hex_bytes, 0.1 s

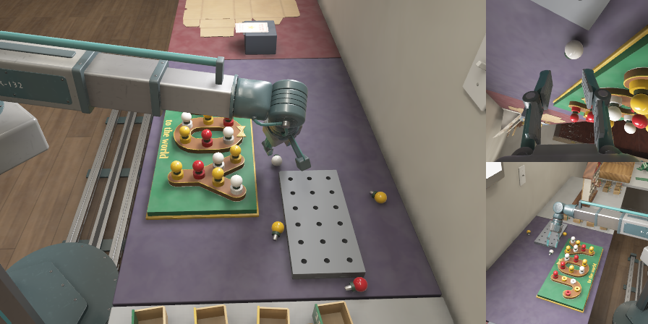R 83 627 726, 0 87 50, -88 24 -41, 39. Base. Camera 1457, 0 69 73, 100 0 0

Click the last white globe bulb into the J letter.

81D8097F682C768926983800800800
